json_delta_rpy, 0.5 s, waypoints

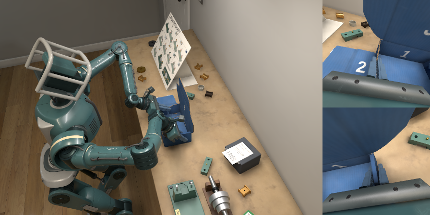R 533 -108 39, 59 -3 -80, -2 -100 2, 14. L 506 104 46, 87 -2 -50, -2 -100 1, 2. Base. Camera 281 -1058 1203, 12 71 -69, 97 -22 -7

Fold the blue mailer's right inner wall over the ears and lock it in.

{"right": {"position": {"x": 1.2, "y": 0.2, "z": 1.2}, "rotation": {"roll": 0.0, "pitch": -0.8, "yaw": -0.1}, "grip": 0.00}, "left": {"position": {"x": 0.0, "y": 0.2, "z": -0.9}, "rotation": {"roll": 0.0, "pitch": 0.1, "yaw": 0.0}, "grip": 0.39}, "base": {"forward": 0.1, "left": -0.1, "turn_left": 0.0}}
